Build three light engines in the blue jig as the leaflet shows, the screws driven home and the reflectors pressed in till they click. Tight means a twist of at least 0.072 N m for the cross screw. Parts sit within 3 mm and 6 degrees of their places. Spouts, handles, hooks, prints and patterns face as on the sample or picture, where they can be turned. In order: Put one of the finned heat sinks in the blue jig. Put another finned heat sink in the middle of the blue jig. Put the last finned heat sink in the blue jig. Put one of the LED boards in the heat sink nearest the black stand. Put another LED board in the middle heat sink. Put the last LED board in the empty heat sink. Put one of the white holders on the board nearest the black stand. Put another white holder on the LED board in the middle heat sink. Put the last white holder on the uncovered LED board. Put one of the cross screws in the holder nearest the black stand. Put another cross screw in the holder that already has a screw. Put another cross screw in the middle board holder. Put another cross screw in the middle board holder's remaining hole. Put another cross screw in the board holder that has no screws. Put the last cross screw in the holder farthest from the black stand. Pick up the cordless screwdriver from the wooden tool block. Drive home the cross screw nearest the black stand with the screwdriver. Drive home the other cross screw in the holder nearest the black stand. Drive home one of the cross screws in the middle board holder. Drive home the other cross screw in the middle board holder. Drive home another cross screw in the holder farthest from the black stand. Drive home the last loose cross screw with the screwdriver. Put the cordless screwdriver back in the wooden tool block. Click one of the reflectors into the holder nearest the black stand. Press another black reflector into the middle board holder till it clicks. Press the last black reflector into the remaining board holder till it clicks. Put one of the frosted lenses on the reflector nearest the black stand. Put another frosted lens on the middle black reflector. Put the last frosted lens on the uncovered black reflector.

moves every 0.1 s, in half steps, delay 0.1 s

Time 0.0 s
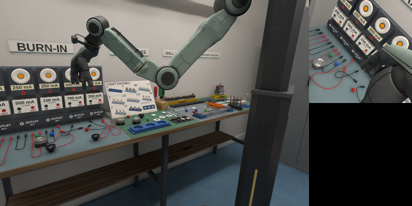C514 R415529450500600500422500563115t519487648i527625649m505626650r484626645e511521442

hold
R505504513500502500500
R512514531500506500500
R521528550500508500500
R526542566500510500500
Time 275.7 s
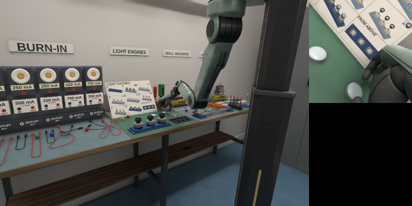C514 R520606595497600503420496560024t523526628i522586630m508552589r487548580e562559495

R499516498
R500510500
hold
hold
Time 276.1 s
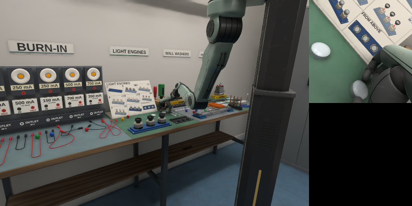C514 R520609595497600503420496560024t523526628i522586630m508552589r487548580e562559494

Rt500502500i500499500
Rt500505500i501495500
hold
Ri501495500
Rt499502500i500495500
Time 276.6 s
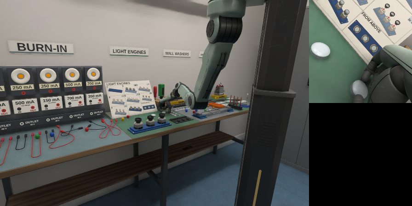C514 R520609595497600503420496560017t523530628i523581630m508552589r487548580e562559494

Rt500498500i500499500
Rt500502499i500497498m500500498r500500498
Rt501505498i501495497m500500496r500500496
Rt500507498i501494497
Rt500507497i501491497m500500496r500500496
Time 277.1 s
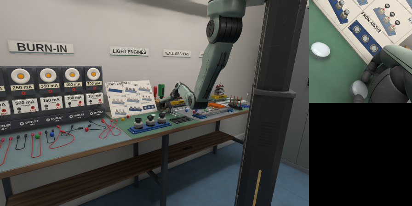C514 R520609595497600503420496560017t523530629i523580630m508553587r487548578e562559494

R500500500m500500496r500500497
Rm500500496r500500497
Rt500507498m500500496r500501497
R500498500
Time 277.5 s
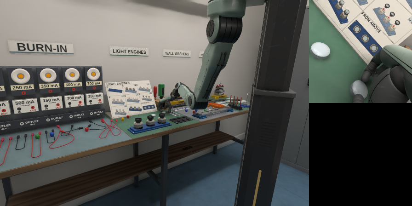C514 R520609595497600503420496560017t523531629i523581631m508553582r487548573e562559494

R500492497m500500496r500501497
R499484491
R496470473498500501500m500501497r500501498
R494458453495500503500
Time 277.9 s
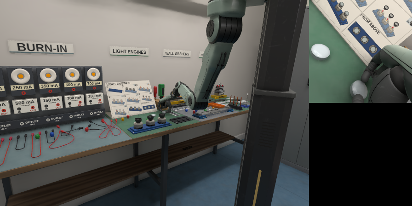C514 R520607595497600503420496560017t523531629i523580631m508553577r487550570e562560494

R493450431493500505500m500501499r500502498
R491442418493500505500
R490444409491500504500
R489450405491498504500
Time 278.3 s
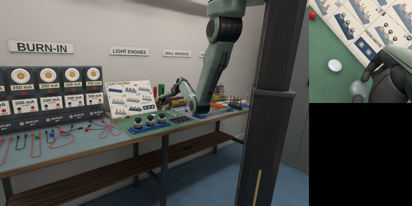C514 R519596581494600500420495560017t523531629i523580631m508554576r487552567e563564485

R488456403491498504500
R489462400489500505500
R489472398490500507500
R490480395492498506500
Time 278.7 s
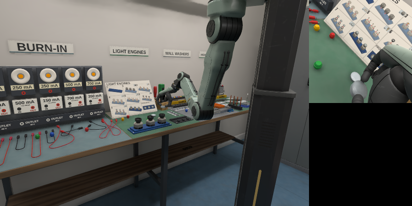C514 R516586559491599495420496560017t523531629i523580631m508554575r487552567e564569472

R488494396491498504500
R489506400491500504500
R491514421493500505500
R494516446495500503500
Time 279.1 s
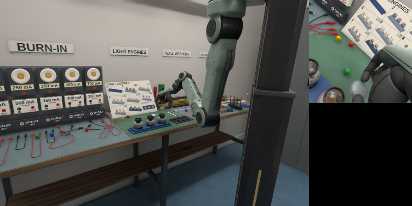C514 R514584537487599490420496560017t523531629i523580631m508554575r487552567e567572456

R496512473
R500506493
R501502502497498500500
hold
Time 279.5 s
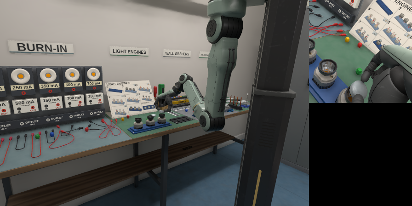C514 R513587529486598488420496560017t523531629i523580631m508554575r487552567e569573448

hold
R499504498499500498500
R499512496496502498500
R500514497
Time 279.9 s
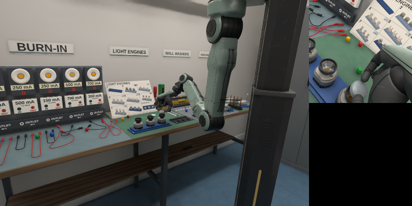C514 R513587529487598487420497560017t523531629i523580631m508554575r487552567e569573449

R500510500502500499500
R501506502505500497500
R501506502510500493500
R499504498515500490500
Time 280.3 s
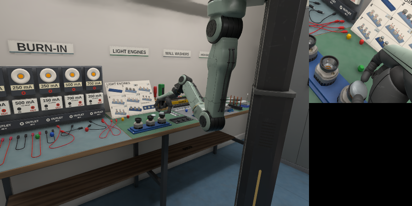C514 R513590529488598487420498560017t523531629i523580631m508554575r487552567e569573448

R498504497518500487500
R498504497516500488500
R498502497511500492500t499508496
hold
